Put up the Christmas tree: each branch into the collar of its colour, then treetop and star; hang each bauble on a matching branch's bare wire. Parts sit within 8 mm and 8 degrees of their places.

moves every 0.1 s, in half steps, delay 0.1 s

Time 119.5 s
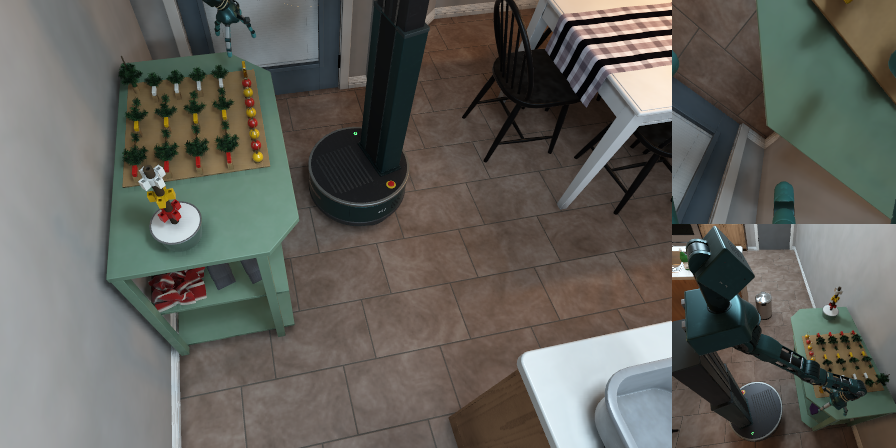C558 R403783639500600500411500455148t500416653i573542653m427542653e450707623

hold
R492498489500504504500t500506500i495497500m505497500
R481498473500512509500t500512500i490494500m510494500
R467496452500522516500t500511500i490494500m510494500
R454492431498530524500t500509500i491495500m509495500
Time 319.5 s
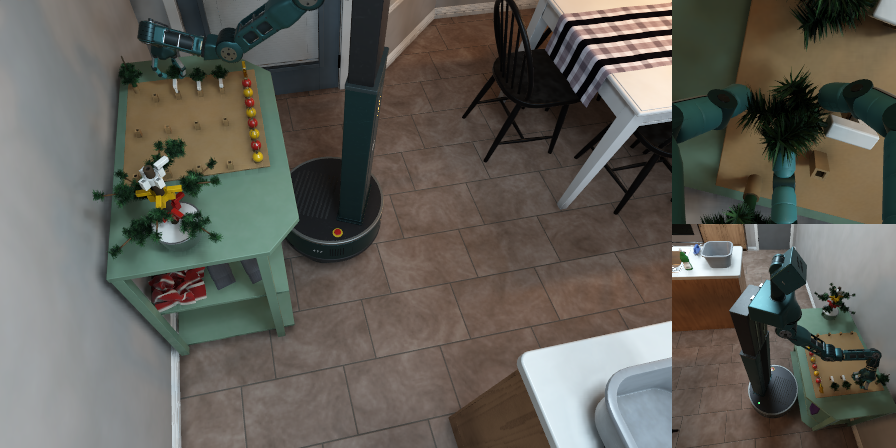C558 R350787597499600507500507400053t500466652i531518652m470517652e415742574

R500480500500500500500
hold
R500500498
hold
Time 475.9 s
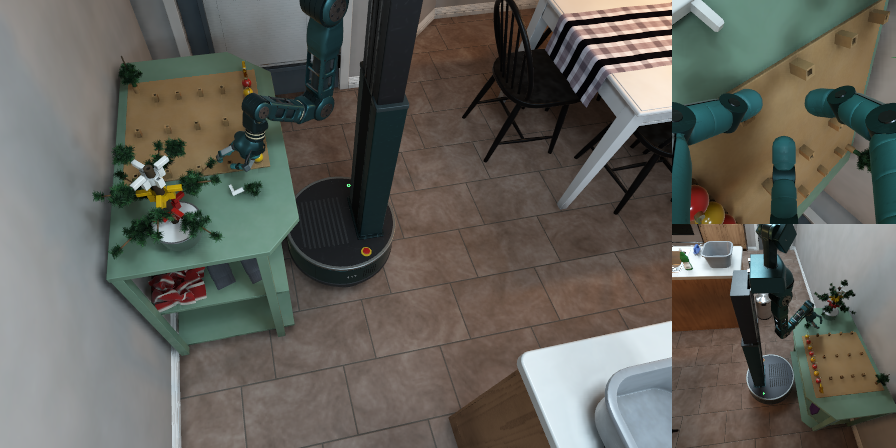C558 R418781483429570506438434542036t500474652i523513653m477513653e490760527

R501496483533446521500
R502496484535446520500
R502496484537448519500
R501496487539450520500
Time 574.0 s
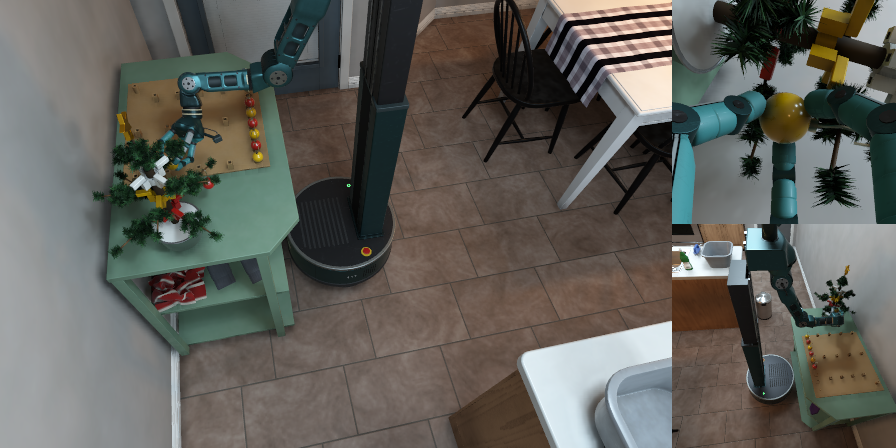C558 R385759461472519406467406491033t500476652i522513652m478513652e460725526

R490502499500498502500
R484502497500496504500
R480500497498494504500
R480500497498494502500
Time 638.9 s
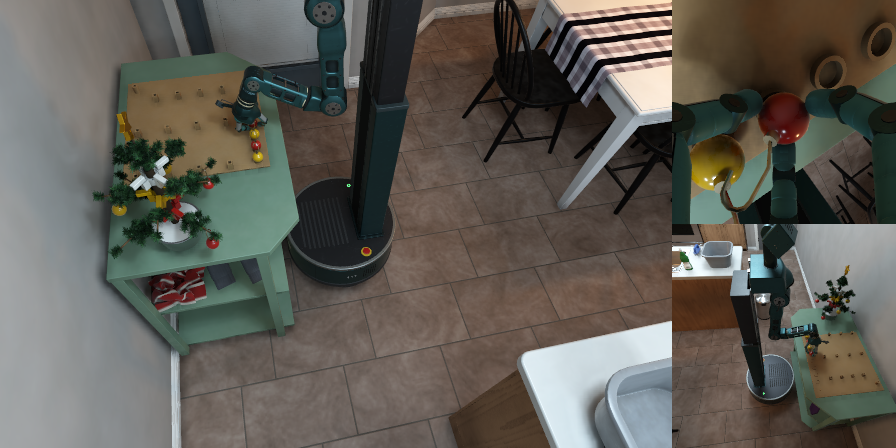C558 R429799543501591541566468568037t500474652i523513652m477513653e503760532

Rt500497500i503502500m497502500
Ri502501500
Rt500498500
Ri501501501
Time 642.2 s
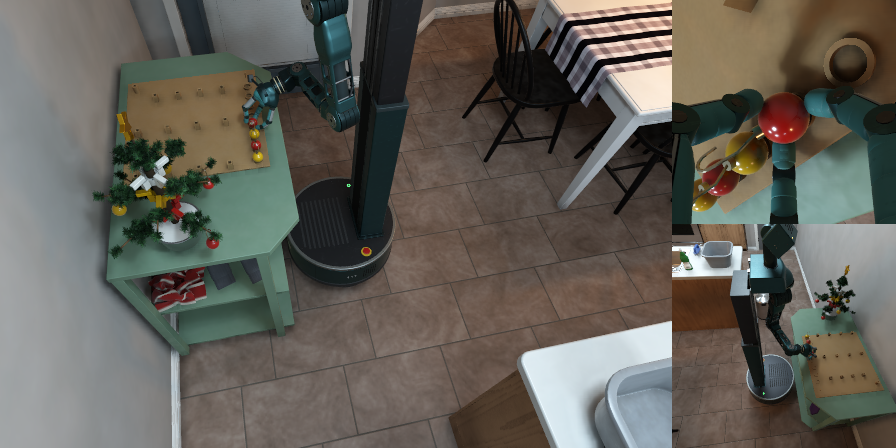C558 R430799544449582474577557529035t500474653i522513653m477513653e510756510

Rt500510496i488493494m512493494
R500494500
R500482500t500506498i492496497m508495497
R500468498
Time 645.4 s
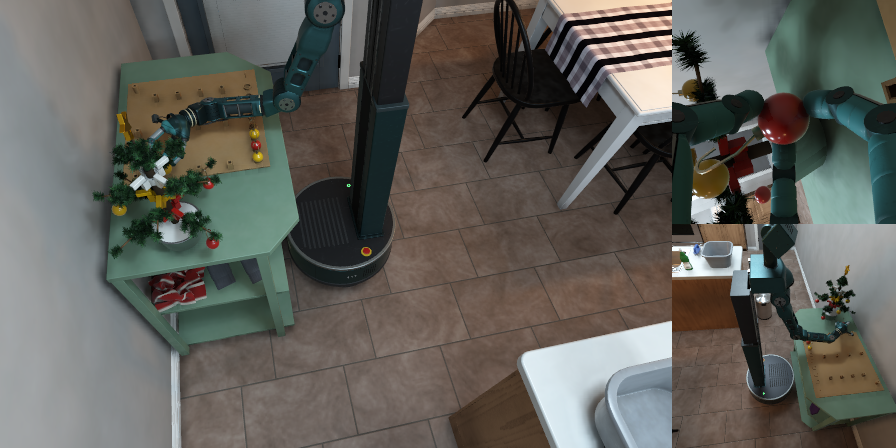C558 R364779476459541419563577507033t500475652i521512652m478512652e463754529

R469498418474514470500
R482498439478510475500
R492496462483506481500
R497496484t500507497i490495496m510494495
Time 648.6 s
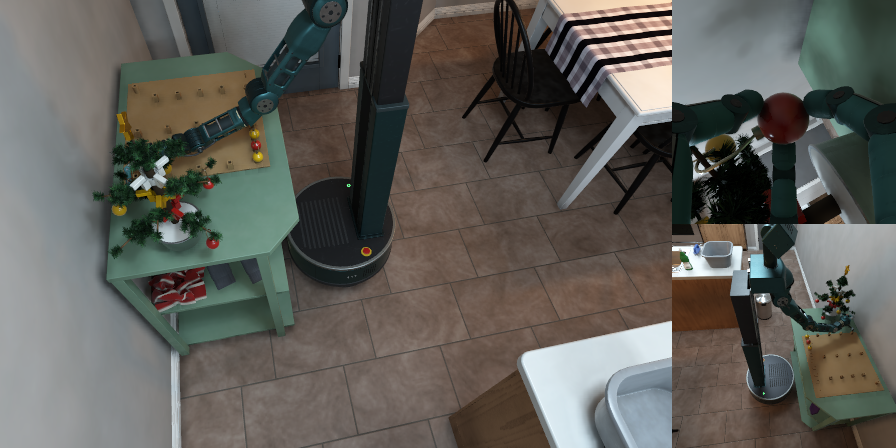C558 R353783451457535417578561485033t500475652i521512652m478512652e447744516

hold
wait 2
Rt500503499i496498499m504498499
Rt500501500i499500500m501500500
Rt500499500i501500500m499500500
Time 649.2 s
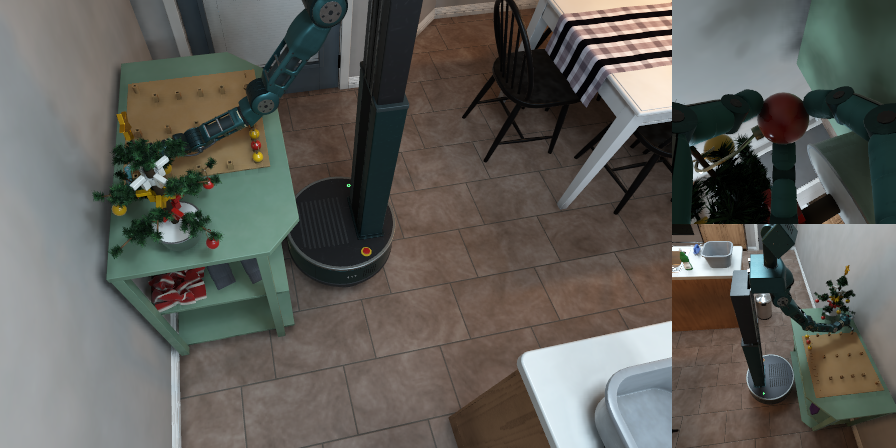C558 R353783451457535417578561485034t500474652i521512653m478513652e447744516

Rt500498500i501501500m499501500
Rt500498500i502501500m498501500
Rt500497500i502501500m498501500
Ri504502500m497502500
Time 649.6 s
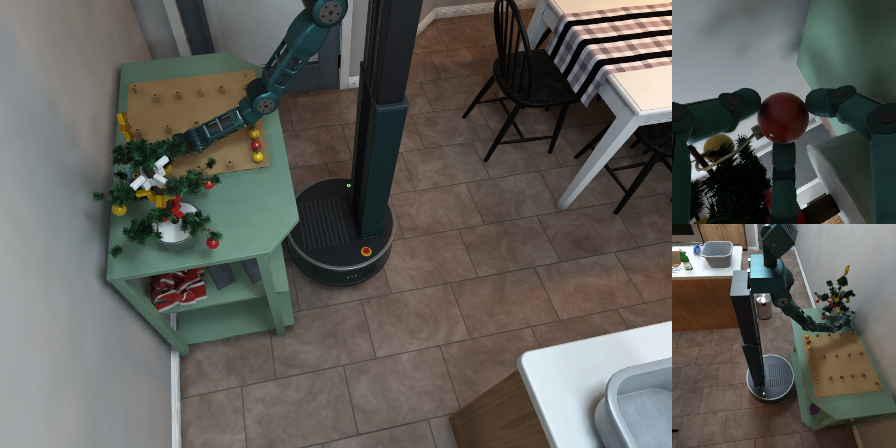C558 R353783451457535417578561485038t500472653i523513653m476514653e447744516

Rt500498500
hold
hold
R500498502
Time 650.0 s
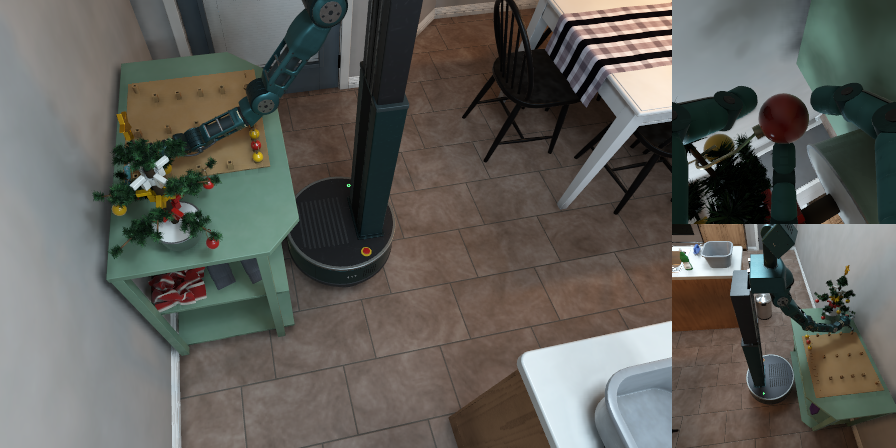C558 R353783451457535417578561485044t500469653i527515653m474515653e447744516

R502496508
R507496514
R509494515
R511490521
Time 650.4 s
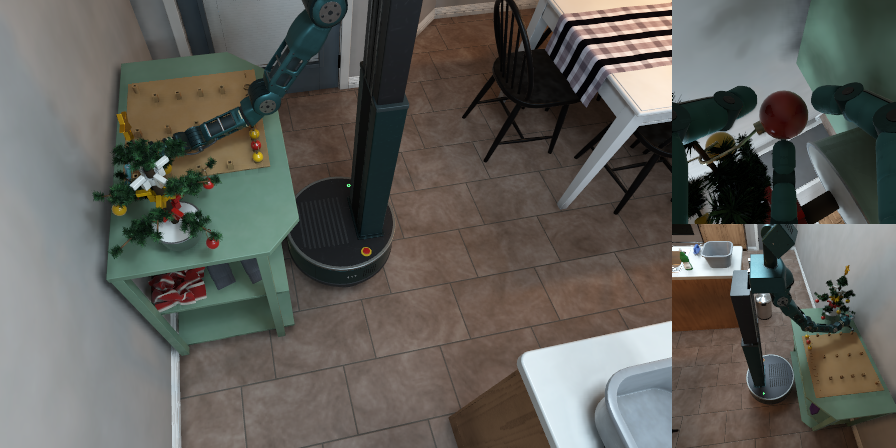C558 R353782453456535417578561485045t500469653i527515653m473515653e449746517

R514488527
R516488529
R514488527
R509492519
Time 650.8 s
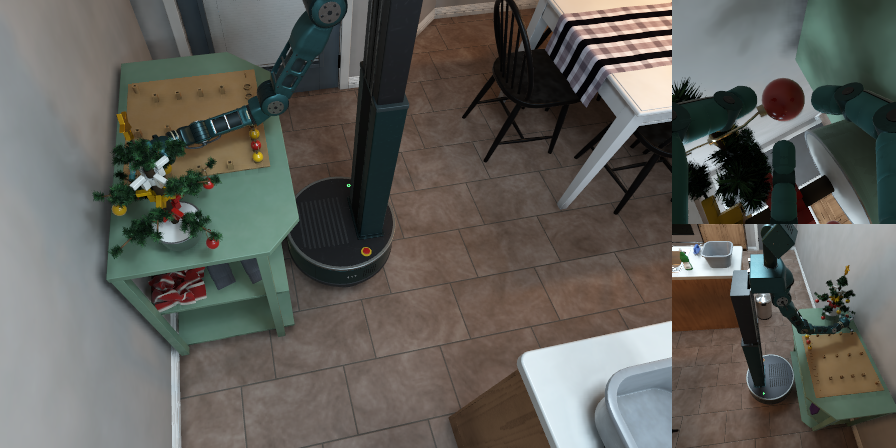C558 R356780458456535417578561485045t500469653i527515653m473515653e455750521

R504496508
hold
hold
hold
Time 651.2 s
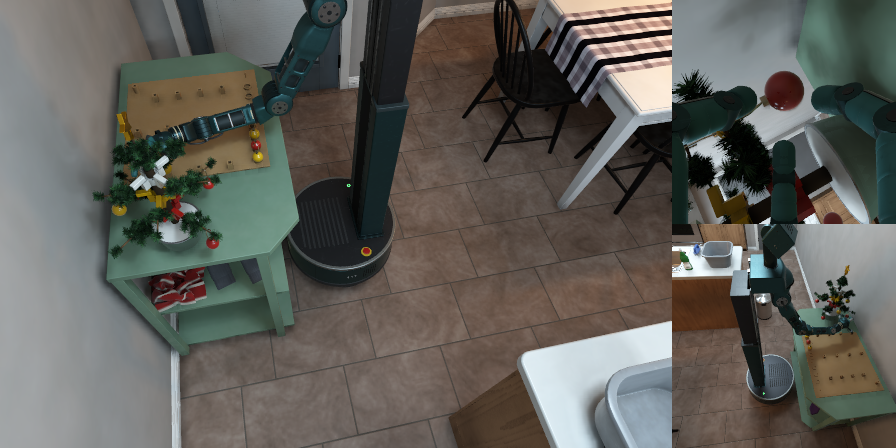C558 R358779461456535417578561485045t500469653i527515653m473515653e458751522

hold
R503498522502494506500
R509496548503488512500
R515494575505484518500
R520492593511478521500
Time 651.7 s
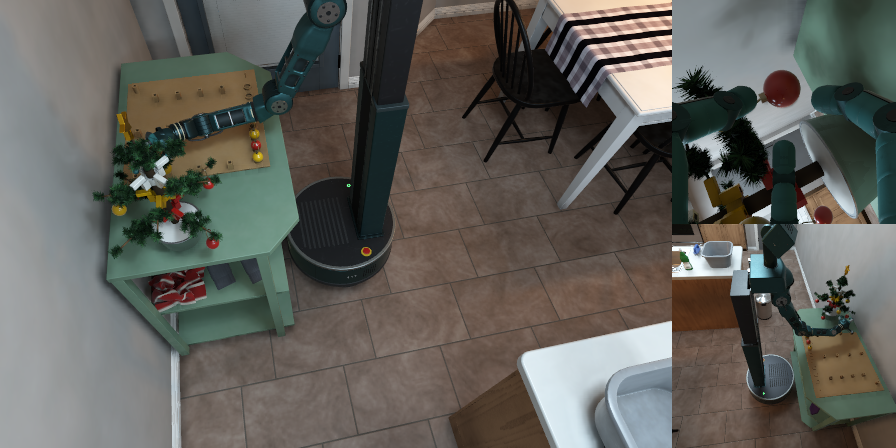C558 R359778466459534416576565489045t500469653i527515653m473515653e458752525

R524492603517476519500
R527494607519474517500
R526496605523474513500
R526494605525476509500
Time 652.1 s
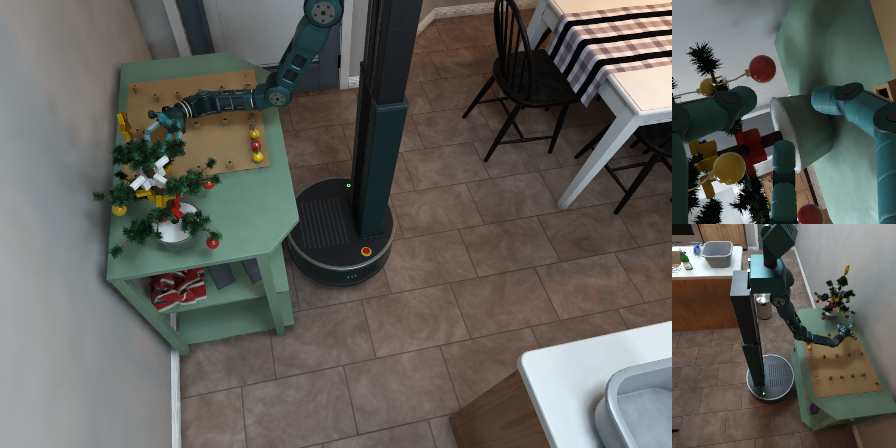C558 R364777487468538413565575509045t500469653i527515653m473515653e458752535

R528492604526478504500
R530492604528478502500
R530492602528480500500
R530492602528482496500
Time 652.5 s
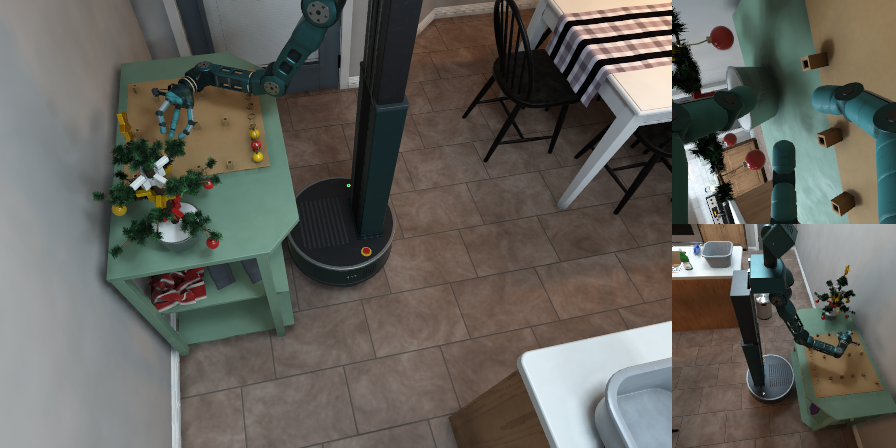C558 R371776510480554418558574534045t500469653i527516653m473515653e455750544

R530492600530486494500
R532492600532488492500
R534490600531490490500
R534490600529492488500
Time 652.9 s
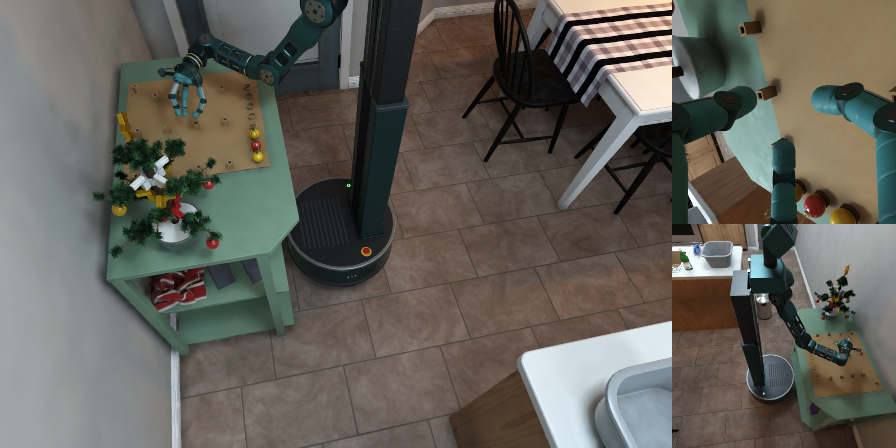C558 R378776533491571430556561555045t500469653i527516653m473515653e453746553

R534490598529494486500
R536490598529496484500
R536490594529500486500
R533490584527502486500
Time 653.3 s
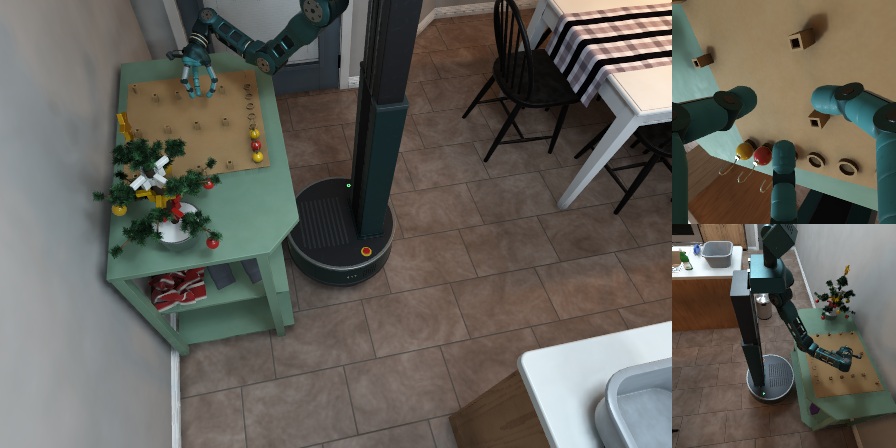C558 R386774555501585448559542569045t500469653i527516653m473515653e451742562

R524492565519502489500
R517496541514500493500
R507498520
hold
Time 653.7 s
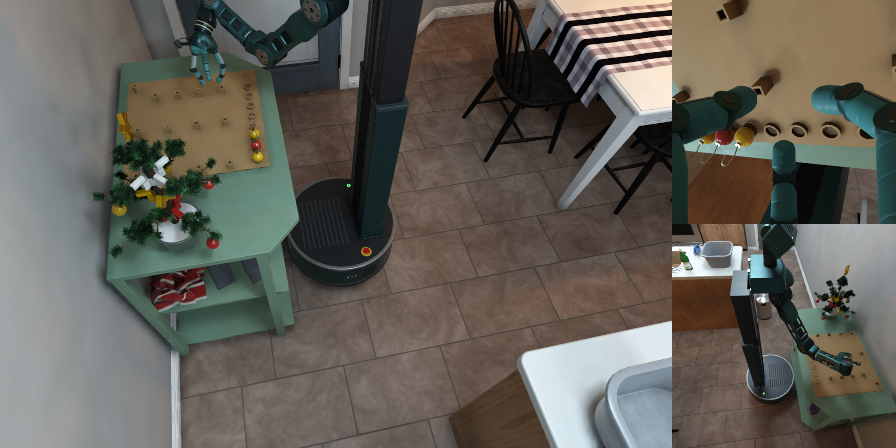C558 R392773570507592461562526574045t500469653i527516653m473515653e450739567

R500500500
hold
B499500500
B491500500
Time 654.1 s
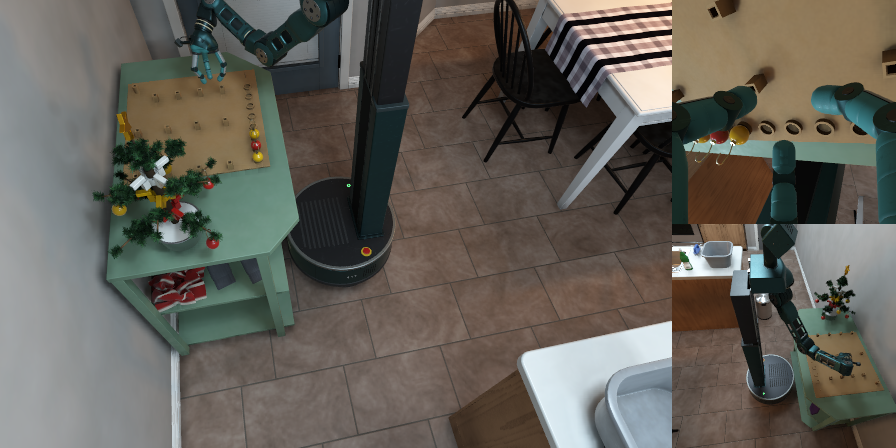C558 R393773571508592462562525574045t500469653i527516653m473515653e450739567

B477500500
B463500500
B452500501
B446500501
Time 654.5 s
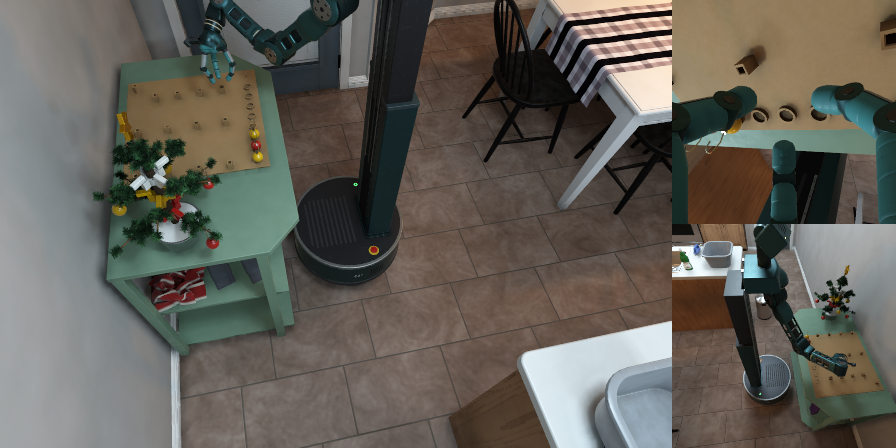C558 R403773573508592462562525574045t500469653i527516653m473515653e459739569

B447500501
B453500501
B465500500
B480500500
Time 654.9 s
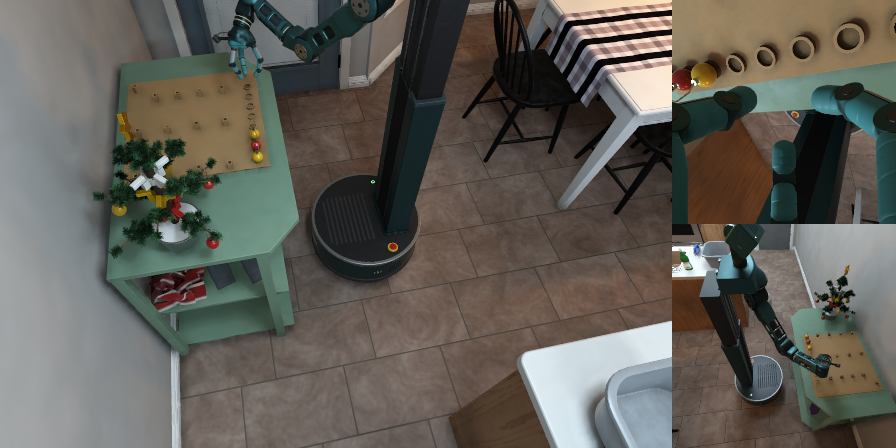C558 R426772578507592462562526574045t500469653i527516653m473515653e481739573

B494500502
B501500509
B502500520
B500500531
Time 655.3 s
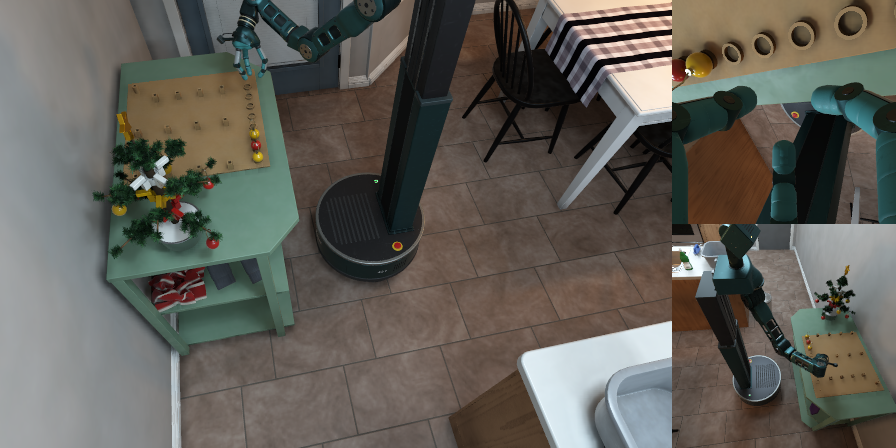C558 R428773576508592462561526575045t500469653i527516653m473515653e486739574

R504498498 B500500541
B500500550
R500500496 B500500558
B499500565
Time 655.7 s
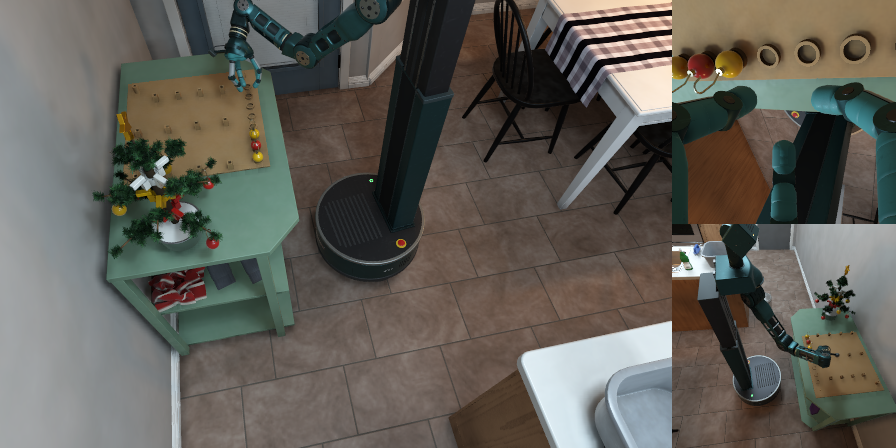C558 R425772559513592463550526583045t500469653i527516653m473515653e482739565

B500500570
B500500574
B500500577
B500500579
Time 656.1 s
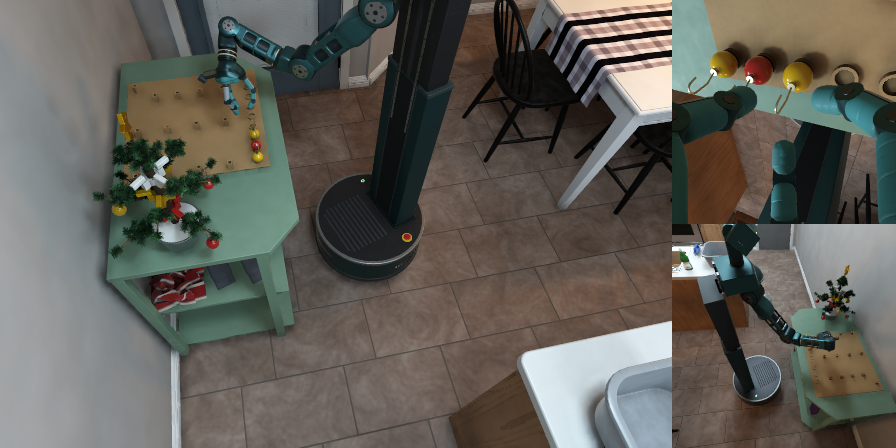C558 R424773531521592467531525592045t500469653i527516653m473515653e479739551

B500500579
B500500576
B500500572
B500500567
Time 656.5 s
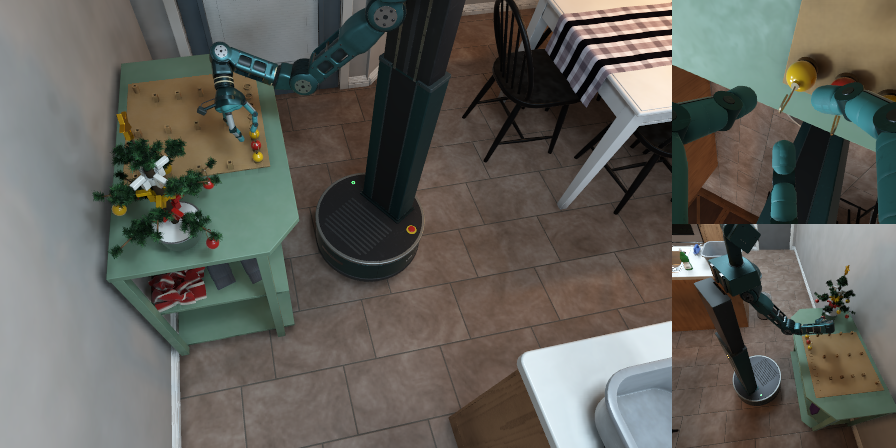C558 R430773502528592473509525596045t500469653i527516653m473515653e480739534

B500500561
B500500553
B500500545
B500500535
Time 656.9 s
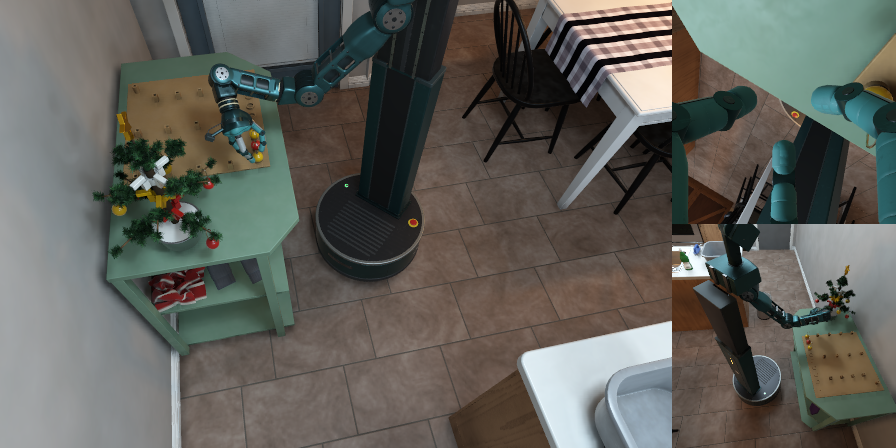C558 R440773481532592479491525596045t500469653i527516653m473515653e483739520

R499500501 B500500525
B500500514
R499498504
hold
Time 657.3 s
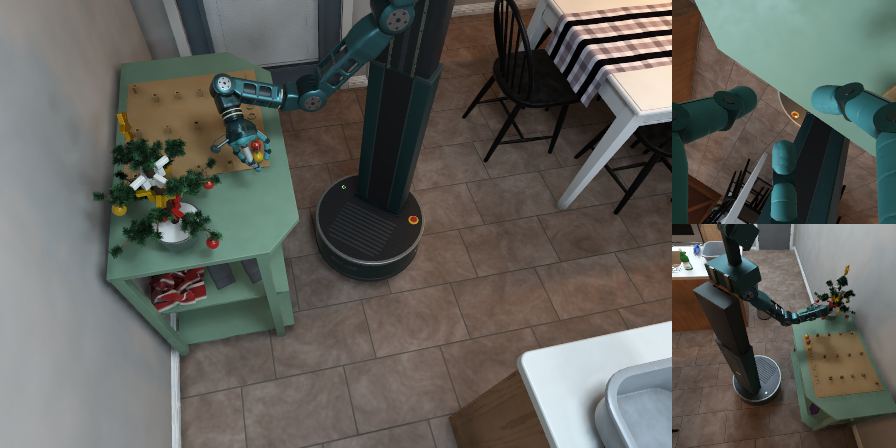C558 R444773474534592481485525596045t500469653i527516653m473515653e485739515

hold
hold
hold
R494500517503506497500
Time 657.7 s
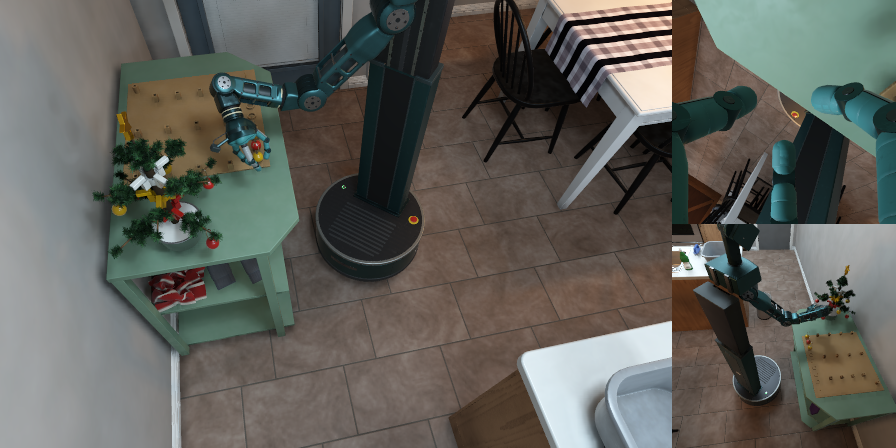C558 R444772475534592481485525596045t500469653i527516653m473515653e485739515

R487500535507512496500
R479500555508518497500
R473500569511522497500
R476498578514530489500
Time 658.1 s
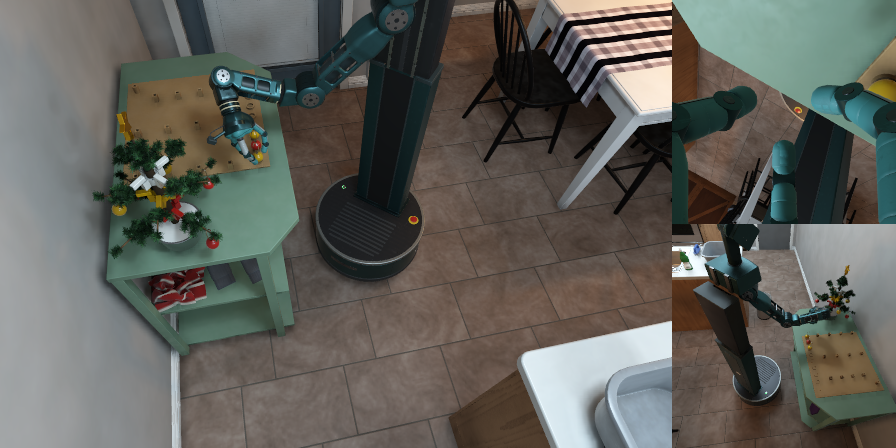C558 R440773484534592482496521598045t500469653i527516653m473515653e484739518

R481498578516538482500
R481508575509534489500
R477522571500524503500
R477536556491506520500
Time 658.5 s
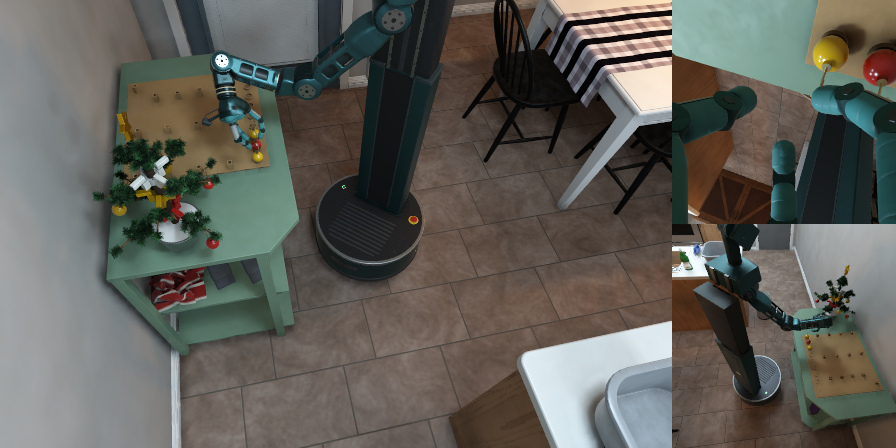C558 R436774500537591480522513597045t500469653i527516653m473515653e482738526

R479542538486490528500
R490536524487490518500
R501524516492498503500
R504512507
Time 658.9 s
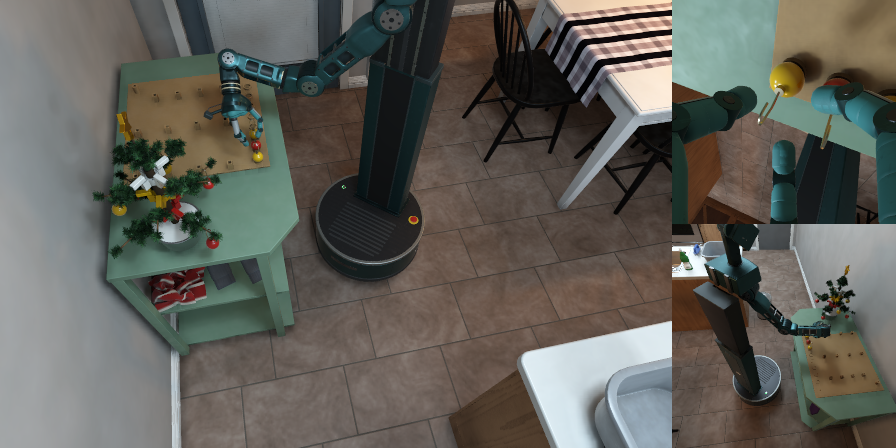C558 R432782508525593472517524596045t500469653i527516653m473515653e485740533

hold
R500500500500500500500
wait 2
R506518494
R511538489
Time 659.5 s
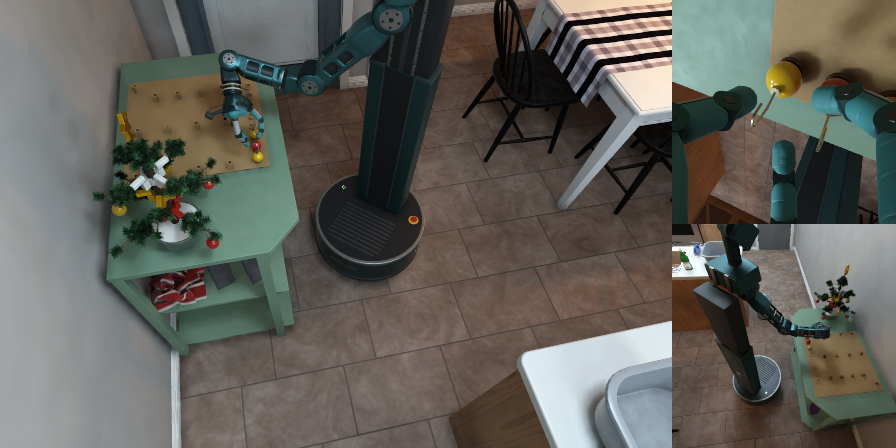C558 R432783509526592471517525595045t500469653i527516653m473515653e486740533

R516548485
R516550485
R514546486
R510536487
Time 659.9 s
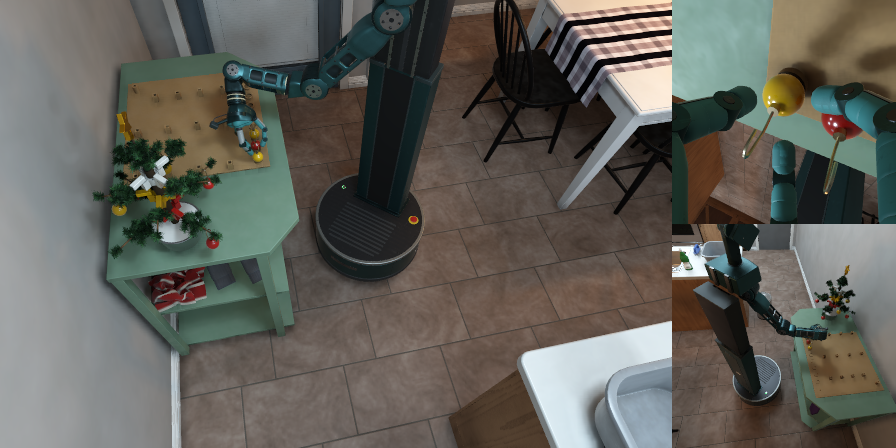C558 R435792506526592471517525595045t500469653i527516653m473515653e489743532

R507526490
R506518494
R504510499
hold
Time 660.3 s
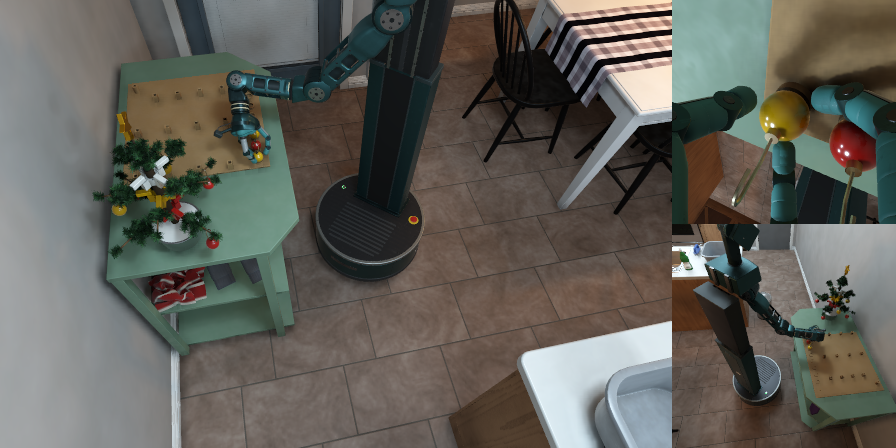C558 R437798504526592471517525595045t500469653i527516653m473515653e491744531

hold
Rt500504500i496498500m503498500
Rt500506500i495497500m505497500
Rt500506500i495497500
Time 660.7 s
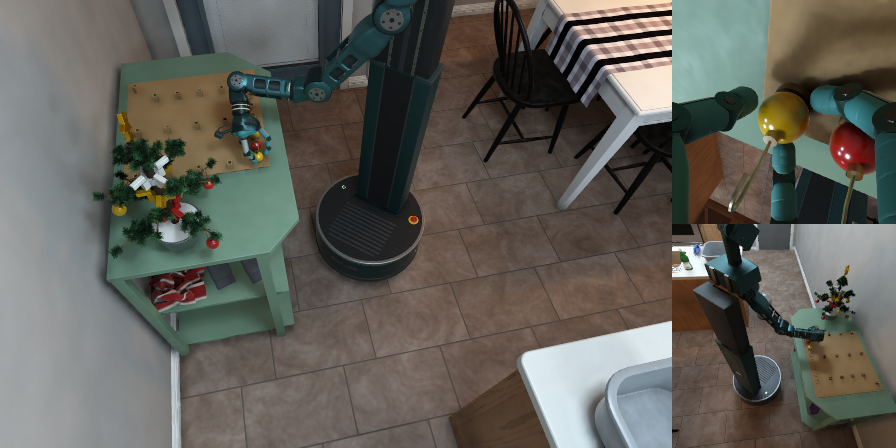C558 R437799504526592471517525595041t500471653i525515653m475515653e491744531

Rt500506500i494497500m505497500
Rt500500499i498499499m502499499
Rt500505498i495497497m505497498
R500500500t500508496i491495495m509495496
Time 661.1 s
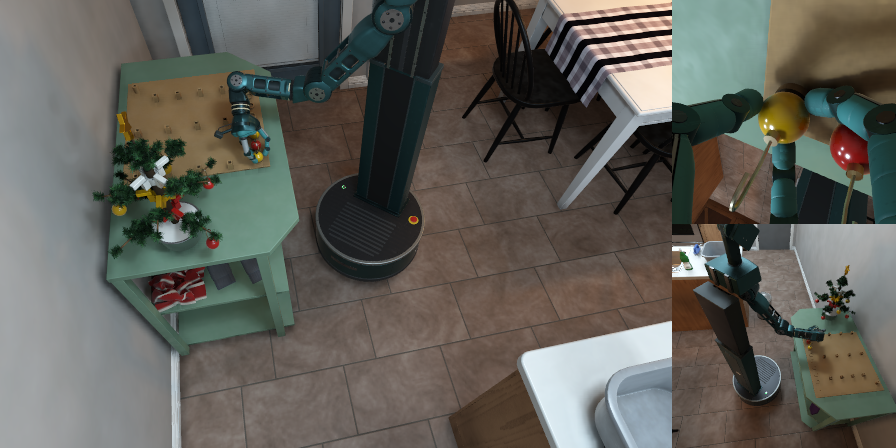C558 R437799504526592471517525595035t500474653i522513653m478513653e491744531

Rt500511496i488493495m512493495
hold
R501498499504498504500
R501496499510498513500
